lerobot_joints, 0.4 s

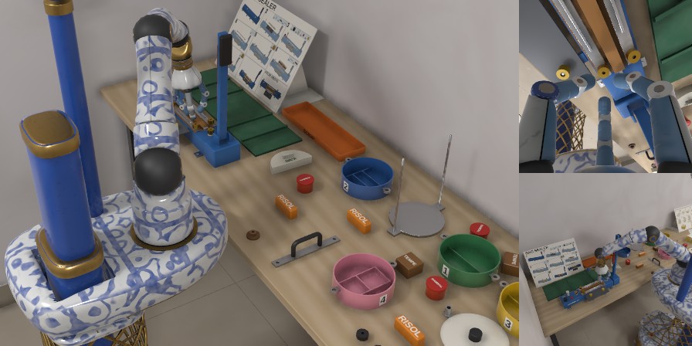R joints -66 46 -10 75 -1 61 116, 371 461 114, 10 -11 -99, 54 -83 15, 28, tips 0 -23 146, 19 9 146, -20 10 147. Torso joints 529. Base. Camera -443 -1284 1245, 42 70 -58, 86 -51 0
{"j1.pos": -65.7, "j2.pos": 46.3, "j3.pos": -9.9, "j4.pos": 74.7, "j5.pos": -1.3, "j6.pos": 61.5, "j7.pos": 116.2, "grip.pos": 20, "thumb_x.pos": 0.0, "thumb_y.pos": -22.8, "thumb_z.pos": 145.9, "index_x.pos": 19.0, "index_y.pos": 8.9, "index_z.pos": 145.9, "middle_x.pos": -20.3, "middle_y.pos": 10.1, "middle_z.pos": 146.9, "t1.pos": 528.8, "forward.pos": 0.0, "left.pos": 0.0, "turn_left.pos": 0.0}

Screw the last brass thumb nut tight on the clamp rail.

{"j1.pos": -62.2, "j2.pos": 33.1, "j3.pos": -1.6, "j4.pos": 85.3, "j5.pos": -3.0, "j6.pos": 61.4, "j7.pos": 90.5, "grip.pos": 42, "thumb_x.pos": 0.0, "thumb_y.pos": -38.2, "thumb_z.pos": 146.6, "index_x.pos": 32.6, "index_y.pos": 18.4, "index_z.pos": 146.4, "middle_x.pos": -32.7, "middle_y.pos": 18.9, "middle_z.pos": 146.7, "t1.pos": 528.7, "forward.pos": 0.0, "left.pos": 0.1, "turn_left.pos": 0.0}
